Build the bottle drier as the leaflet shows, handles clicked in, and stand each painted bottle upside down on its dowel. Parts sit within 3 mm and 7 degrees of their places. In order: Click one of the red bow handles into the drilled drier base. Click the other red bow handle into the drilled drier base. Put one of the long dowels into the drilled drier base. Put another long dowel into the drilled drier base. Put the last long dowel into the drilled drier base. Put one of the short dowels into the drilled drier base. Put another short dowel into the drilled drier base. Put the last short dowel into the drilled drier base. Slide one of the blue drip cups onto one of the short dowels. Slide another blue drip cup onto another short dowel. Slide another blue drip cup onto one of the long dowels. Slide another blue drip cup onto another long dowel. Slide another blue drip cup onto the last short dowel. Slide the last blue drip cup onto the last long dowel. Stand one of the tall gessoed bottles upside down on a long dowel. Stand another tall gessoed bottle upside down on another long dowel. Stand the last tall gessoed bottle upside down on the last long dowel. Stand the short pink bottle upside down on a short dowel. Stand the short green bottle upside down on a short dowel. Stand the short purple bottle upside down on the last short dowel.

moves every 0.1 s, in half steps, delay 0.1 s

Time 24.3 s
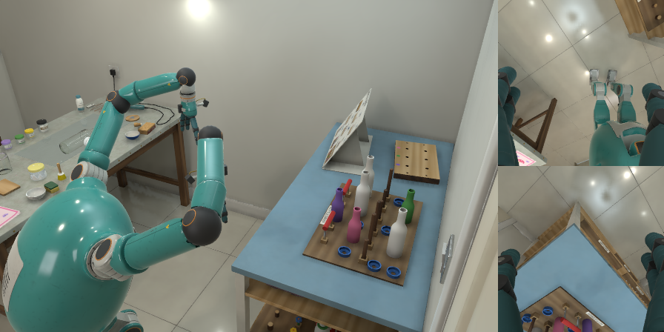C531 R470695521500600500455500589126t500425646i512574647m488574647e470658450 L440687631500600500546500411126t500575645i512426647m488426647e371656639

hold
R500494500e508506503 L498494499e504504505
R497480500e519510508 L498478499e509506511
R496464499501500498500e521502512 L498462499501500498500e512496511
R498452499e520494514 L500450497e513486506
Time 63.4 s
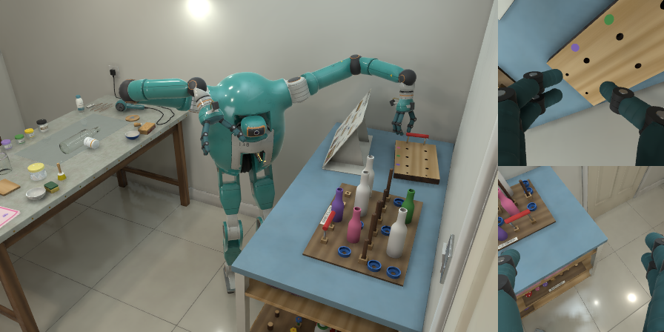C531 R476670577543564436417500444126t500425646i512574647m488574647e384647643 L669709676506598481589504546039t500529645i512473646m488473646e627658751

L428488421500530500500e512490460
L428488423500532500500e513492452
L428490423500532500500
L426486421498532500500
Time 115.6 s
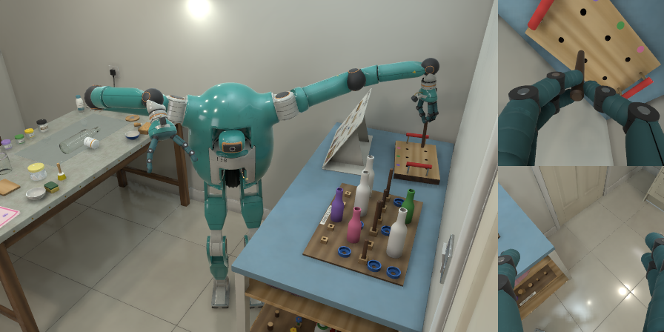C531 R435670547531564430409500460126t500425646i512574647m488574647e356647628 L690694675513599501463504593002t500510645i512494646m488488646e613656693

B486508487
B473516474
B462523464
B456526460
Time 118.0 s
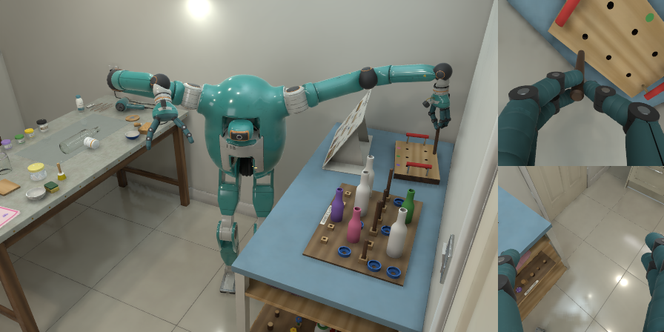C531 R428670582519564426403500475126t500425646i512574647m488574647e364647675 L698696662513599500467504594002t500510645i512494646m488488646e628656697

L500532504
L500520502
L500508502500498500500
L500502500
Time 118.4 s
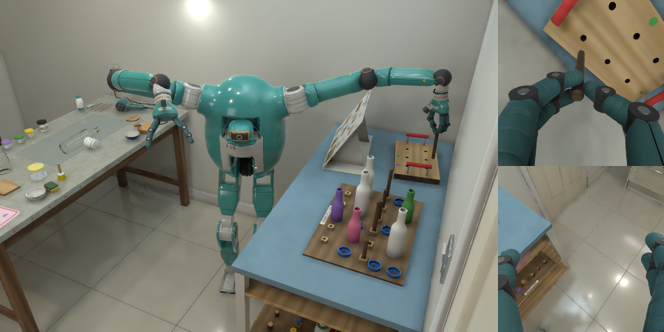C531 R428670582519564426403500475126t500425646i512574647m488574647e364647675 L699702663512599501463504593002t500510645i512494646m488488646e628657699

hold
hold
L496516498498500504500
L490530497497502508500
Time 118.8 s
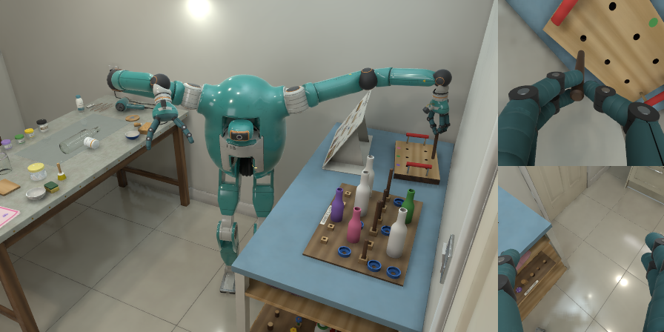C531 R428670582519564426403500476126t500425646i512574647m488574647e364647675 L699702663512599501462504592002t500510645i512494646m488488646e628657699

L492532497497502508500
L494528499499500506500
L496518498
L498508500
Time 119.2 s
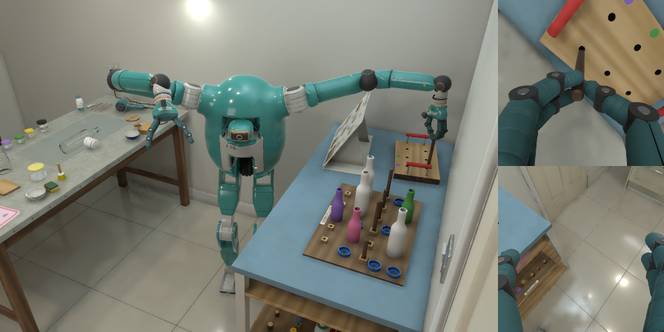C531 R428670582519564426403500476126t500425646i512574647m488574647e364647675 L697709662506600499462503593002t500510645i512494646m488488646e628659699

hold
L500502500
hold
L500500500
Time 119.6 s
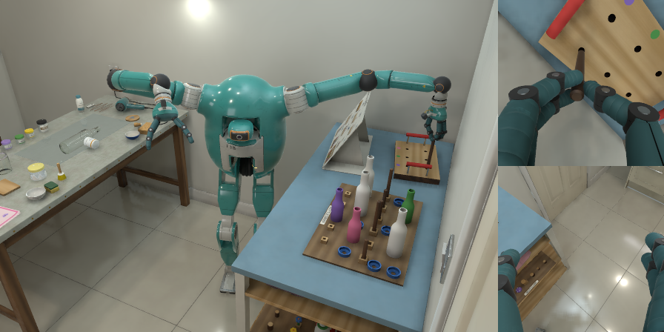C531 R428670582519564426403500476126t500425646i512574647m488574647e364647675 L697710662506600499462503593002t500510645i512494646m488488646e628659699

L500500500
L500508500
L500518500e502512504
L500520500
L500522500
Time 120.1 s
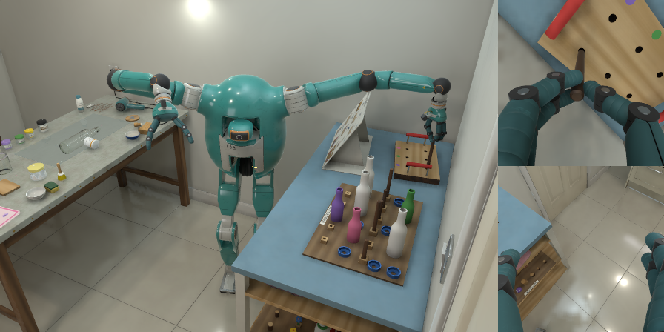C531 R428670582519564426403500476126t500425646i512574647m488574647e364647675 L697712662506600499462503593002t500510645i512494646m488488646e629660699

L500522502
L500518500
L500510500
L500504500
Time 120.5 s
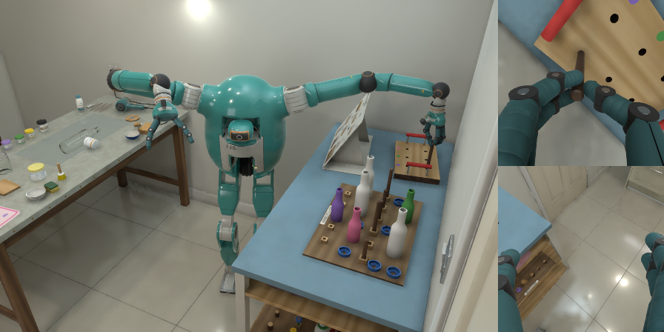C531 R428670582519564426403500476126t500425646i512574647m488574647e364647675 L697716662506600499462503593002t500510645i512494646m488488646e629661700

hold
hold
L500508500
L500516500t500497499m500504499
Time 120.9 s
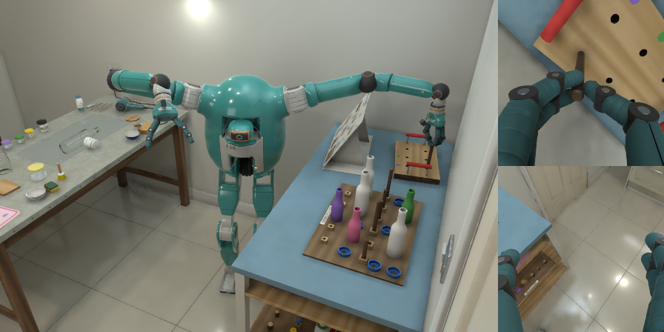C531 R428670582519564426403500476126t500425646i512574647m488574647e364647675 L697717662506600499462503593002t500510645i512494646m488488646e629661700

L500512500t500499500m500501500
L500504500t500501500i500499500m500499500
Lt500502500i500497500m500498500
Lt500503500i500496500m500497500
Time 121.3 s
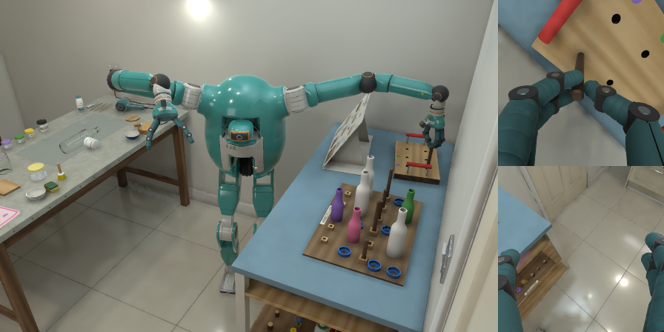C531 R428670582519564426403500476126t500425646i512574647m488574647e364647675 L697719662506600499462503593004t500512645i512493646m488487647e629662700

Lt500504500i500495500m500496500
Lt500511500i500485500m500489500
Lt500509500i500487500m500492500
Lt500507500m500495500
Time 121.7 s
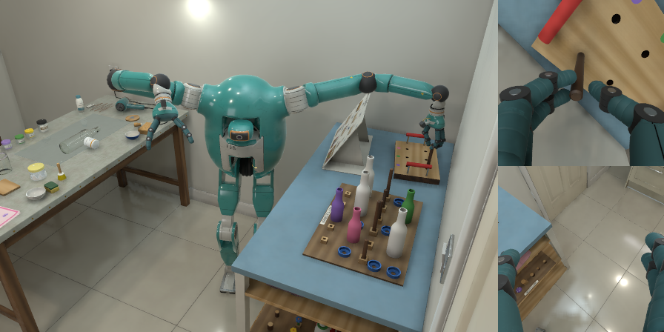C531 R428670582519564426403500476126t500425646i512574647m488574647e364647675 L697719662506600499462503593020t500519645i512484646m488480647e629662700

hold
L500496500
L500478500
L500458500t500503500i500497500m500497500
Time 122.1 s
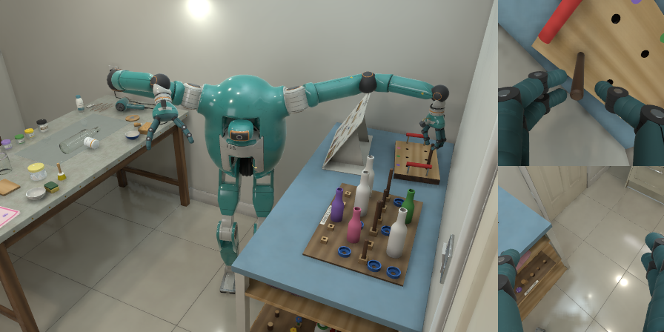C531 R428670582519564426403500476126t500425646i512574647m488574647e364647675 L697719662506600499462503593029t500523645i512478646m488477647e629662700

L500452498
L500458496500504500500m500498500
L496470486500512500500
L491480471500518500500
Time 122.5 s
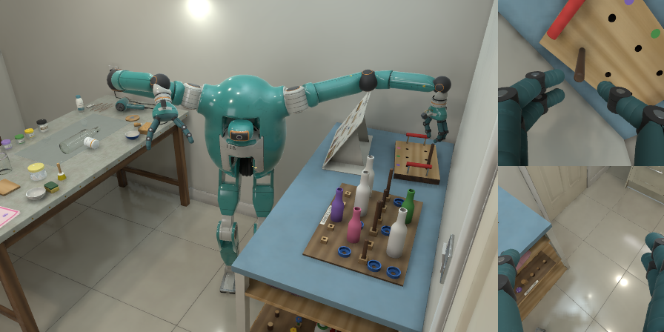C531 R428670582519564426403500476126t500425646i512574647m488574647e364647675 L697709662506600499463503593034t500526645i512475646m488475647e628659699

L482486446500520500500
L473490422500522500500
L466496407500524500500
L459500404500522500500
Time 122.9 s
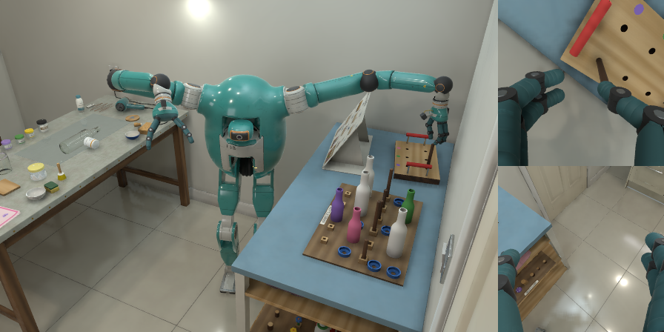C531 R428670582519564426403500476126t500425646i512574647m488574647e364647675 L692706648506600498480504598034t500526645i512475646m488475647e628657694

L455500404500520498500
L451500405500520498500
L448500407500518500500
L444500410500518500500
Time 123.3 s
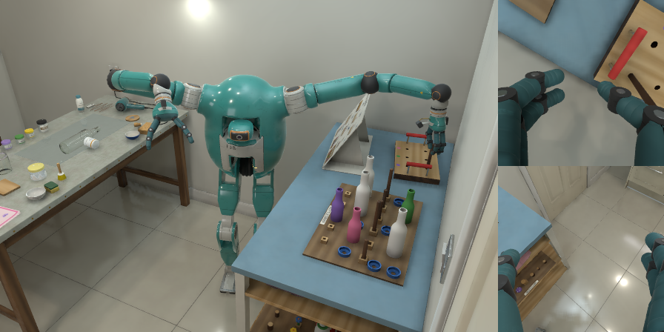C531 R428670582519564426403500476126t500425646i512574647m488574647e364647675 L682706627507600497496503600034t500526645i512475646m488475647e628656684

L440500412500520500500
L438500414500520500500
L435500419500520498500
L431498421500520498500e483490460
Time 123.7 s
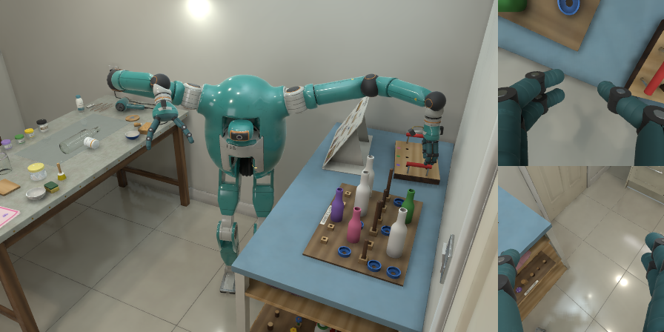C531 R428670582519564426403500476126t500425646i512574647m488574647e364647675 L669706608507600496511503599034t500526645i512475646m488475647e626655674

L427496422498522500500
L425494424498522500500
L426500428500522498500
L423498426500522498500
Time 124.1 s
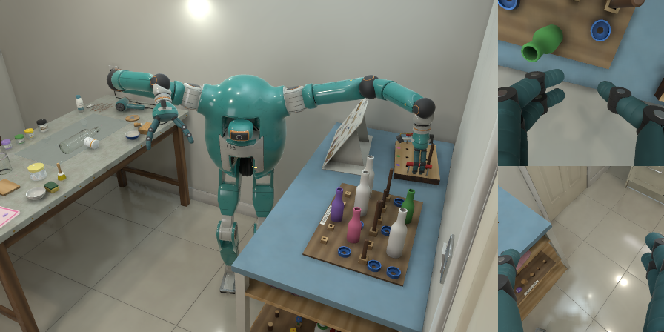C531 R428670582519564426403500476126t500425646i512574647m488574647e364647675 L653705590507600495527503596034t500526645i512475646m488475647e622653664

L422496428500524498500
L420496430500524498500
L420498432500524500500
L418500435500526500500
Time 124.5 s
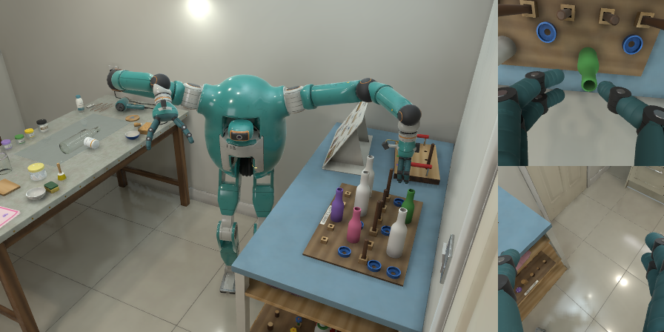C531 R428670582519564426403500476126t500425646i512574647m488574647e364647675 L638704576508599494542502591034t500526645i512475646m488475647e616652652

L418500435500528498500
L421502438500528496500
L430506447500528496500
L445510460500526498500
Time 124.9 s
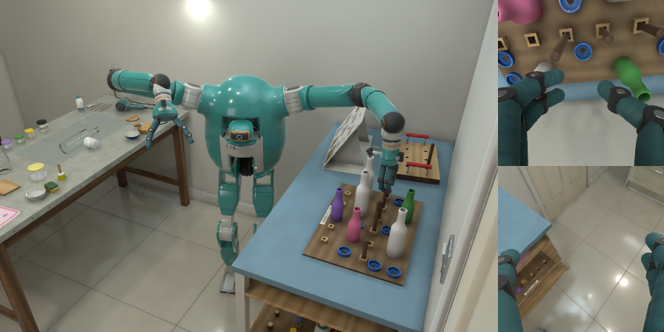C531 R428670582519564426403500476126t500425646i512574647m488574647e364647675 L618704561508599492562501579034t500526645i512475646m488475647e608652640

L465510476500520498500
L485510488500514498500
L495506494500508500500e494496497
L498502498
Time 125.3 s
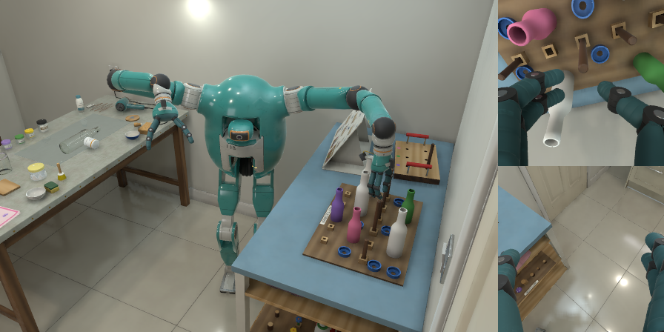C531 R428670582519564426403500476126t500425646i512574647m488574647e364647675 L611707556508599491572500569034t500526645i512475646m488475647e603654635

hold
hold
hold
hold
L503518506
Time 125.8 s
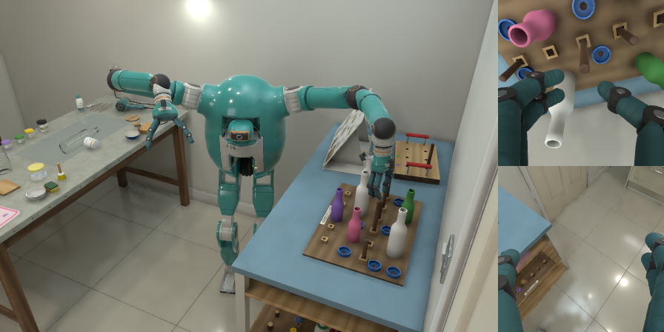C531 R428670582519564426403500476126t500425646i512574647m488574647e364647675 L611707556508599491573500569034t500526645i512475646m488475647e603653635

L505536511
L505546510
L505544506
L500538502
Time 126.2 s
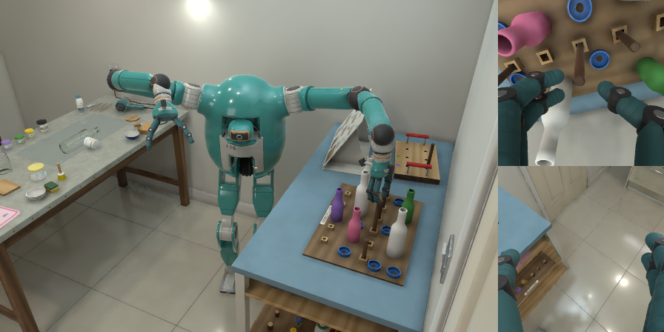C531 R428670582519564426403500475126t500425646i512574647m488574647e364647675 L612714557508599491572500569034t500526645i512475646m488475647e605655637

L498528500
L500516500
hold
L500500500
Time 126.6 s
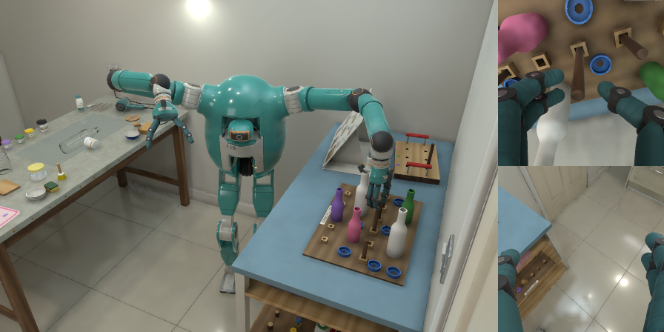C531 R428670582519564426403500476126t500425646i512574647m488574647e364647675 L612719557508599491572500569034t500526645i512475646m488475647e606657637

Lt500496500i500504500m500504500
Lt500495500i500505500m500505500
Lt500495500m500505500
Lt500495500i500505500m500505500
Lt500495500i500505500m500505500
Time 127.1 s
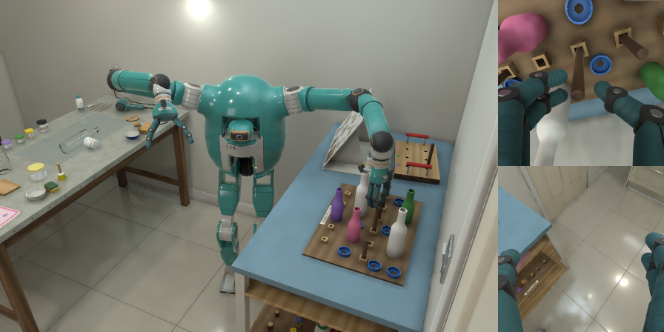C531 R428670582519564426403500476126t500425646i512574647m488574647e364647675 L612719557508599491572500569026t500522645i512479646m488479647e606657637

Lt500495500i500505500m500505500
Lt500495500i500505500m500505500
Lt500495500i500505500m500505500
Lt500495500i500505500m500505500
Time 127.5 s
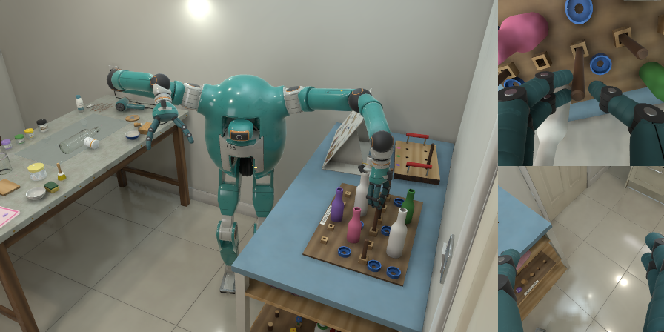C531 R428670582519564426403500476126t500425646i512574647m488574647e364647675 L612719557508599491572500569015t500516645i512484647m488485647e606657637

Lt500495500i500505500m500505500
Lt500495500i500505500m500506500
Lt500501500i500502500m500501500
Lt500497499i500502499m500503499
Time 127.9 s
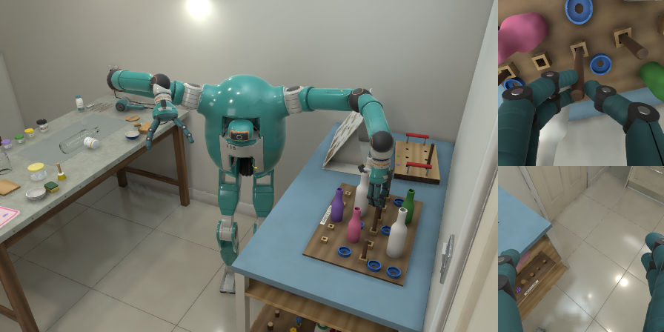C531 R428670582519564426403500476126t500425646i512574647m488574647e364647675 L612719557508599491572500569006t500512646i512489647m488489647e606657637

Lt500494497i500503498m500504497
Lm500504498
Lt500493497i500504498m500505498
Lt500494498i500504499
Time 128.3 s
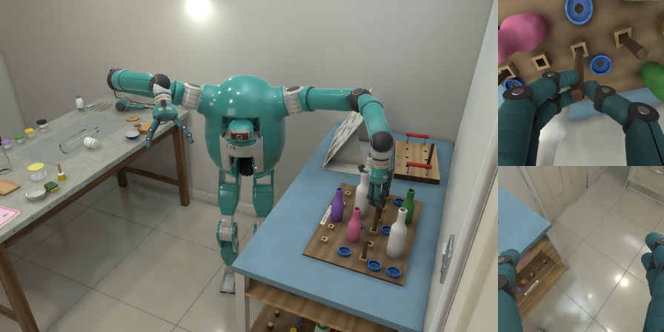C531 R428670582519564426403500476126t500425646i512574647m488574647e364647675 L612719557508599491572500569004t500511645i512490646m488490647e606657637

hold
Lt500495498
L500496500
L500482500
L500464500
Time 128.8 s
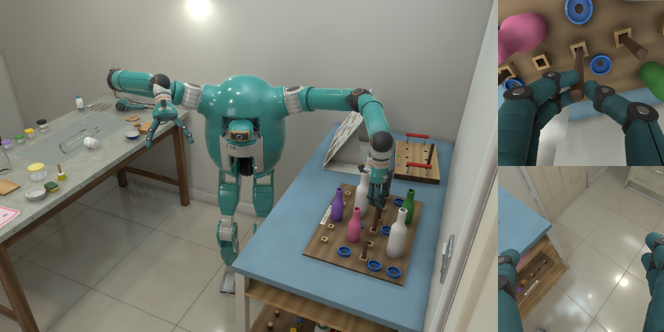C531 R428670582519564426403500476126t500425646i512574647m488574647e364647675 L612719557508599491572500569003t500510645i512490646m488490647e606657637

L500454500
L500450500
L500436500
L502422504500496498500
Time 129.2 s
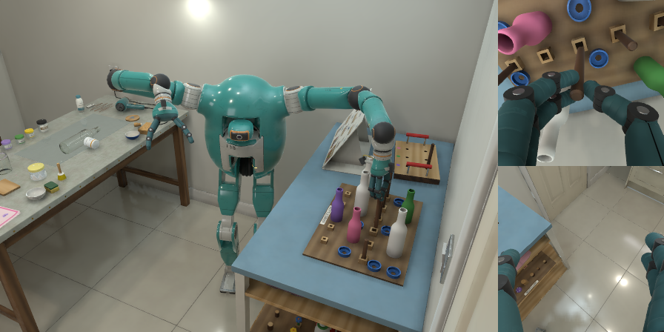C531 R428670582519564426403500476126t500425646i512574647m488574647e364647675 L612710558508599491572500569003t500510645i512490647m488490647e605654637

L510418515500492498500
L519422530500486498500
L536438550500482498500
L549458565502482498500
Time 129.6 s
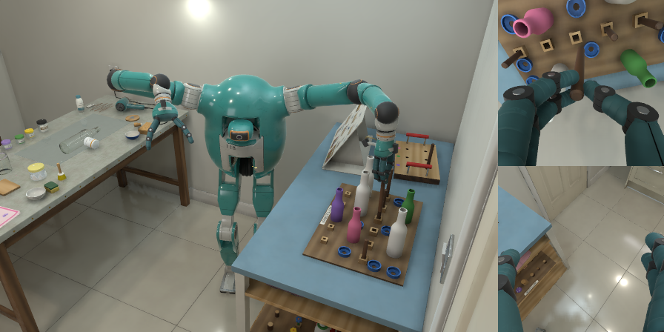C531 R428670582519564426403500476126t500425646i512574647m488574647e364647675 L614693561510599491568500573003t500510645i512490647m488490647e605648639

L560480574502480500500
L569494577500476500500
L576500570498472500500
L579500560496472502500
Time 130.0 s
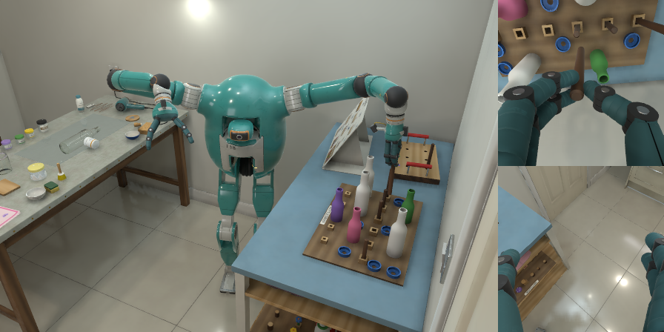C531 R428670582519564426403500475126t500425646i512574647m488574647e364647675 L627687577512599493555499583003t500510645i512490647m488490647e614647653

L574498546496472504500
L564496535496474504500
L547492525498480502500
L530490519498486500500
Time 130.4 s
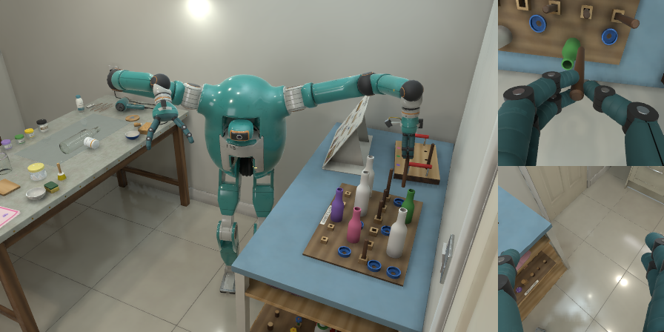C531 R428670582519564426403500475126t500425646i512574647m488574647e364647675 L643687588510599492537503593003t500510645i512490647m488490647e620649662

L515492510498492500500
hold
hold
hold
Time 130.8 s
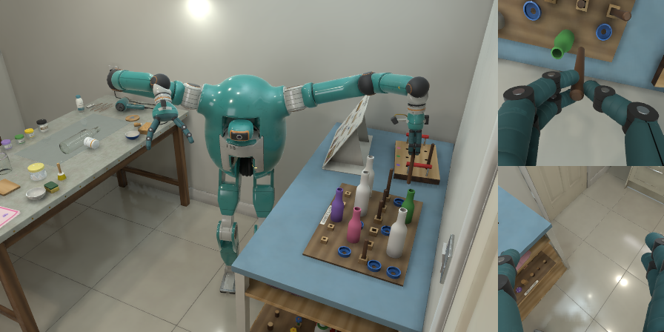C531 R428670582519564426403500476126t500425646i512574647m488574647e364647675 L647685590510599492530505595003t500510645i512490647m488490647e620649663

hold
L500500500 B499500501
B492504507
B478509519
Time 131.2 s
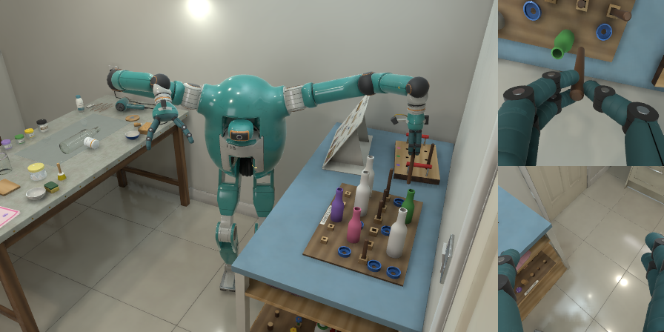C531 R428670582519564426403500475126t500425646i512574647m488574647e364647675 L647685590510599492530504595003t500510645i512490647m488490647e620649663

B464514531
B454518539
B452519541
B457517537
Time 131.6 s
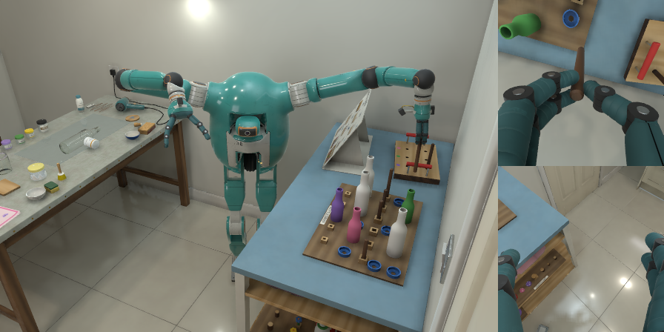C531 R446670591525564428406500467126t500425646i512574647m488574647e374647678 L664685617511599493522504597003t500510645i512490647m488490647e631649687

B469512527
B484506514
hold
hold
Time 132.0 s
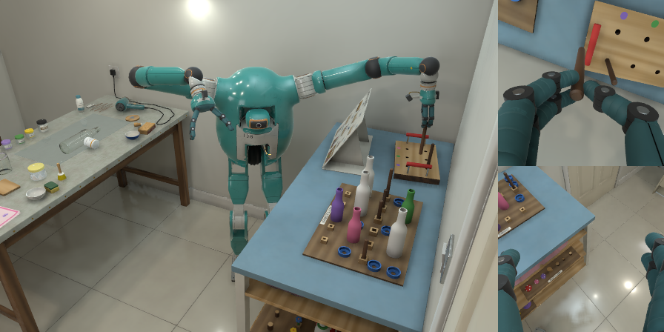C531 R464670602531564430409500460126t500425646i512574647m488574647e384647682 L678685647511599493514505599003t500510645i512490647m488490647e639649713

hold
hold
hold
hold
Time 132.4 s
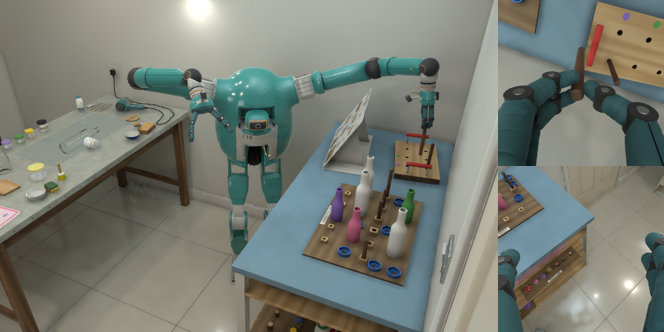C531 R463670600531564430409500460126t500425646i512574647m488574647e384647681 L677685645512599494514504599003t500510645i512490647m488490647e639649712

hold
hold
hold
L502500504
